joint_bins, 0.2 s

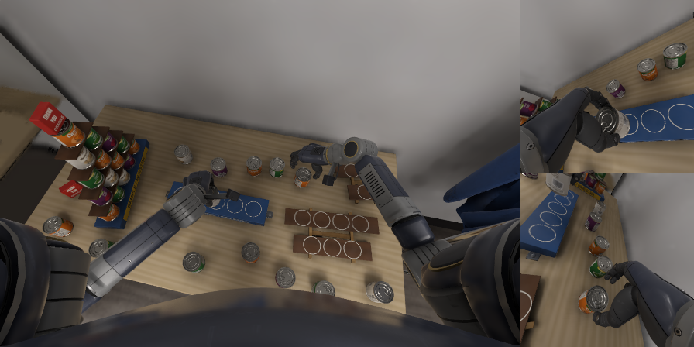R joints 61 28 -80 75 57 -56 -53, 473 -157 91, 0 0 -100, 56 83 0, 68, tips 15 6 124, 23 89 125, 6 88 125, -10 40 66, -21 39 60. L joints 98 31 -140 111 -12 -65 61, 368 159 134, 0 -1 -100, -99 -14 0, 49, tips 16 -15 124, 24 -79 126, 6 -80 125, -10 -42 56, -22 -42 51. Torso joints 690. Base. Head 0 63. Camera 96 0 811, 45 0 -89, 0 -100 0

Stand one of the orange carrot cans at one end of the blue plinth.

128 128 128 128 128 128 128 180 128 128 128 128 128 128 128 128 128 128 128 128 128 128 128 108 118 138 120 116 103 160 93 128 128 128 128 128 128 128 128 128 128 128 128 128 128 128 128 128 128 128 128 128
